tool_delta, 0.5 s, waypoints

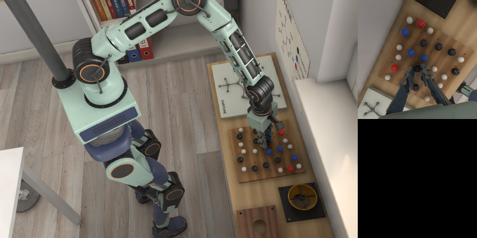R 118 1223 722, 8 99 -7, -64 0 -77, 21. Base. Camera 1260, -13 81 57, 99 16 0

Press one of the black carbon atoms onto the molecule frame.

R485475459500500500479 B500500500
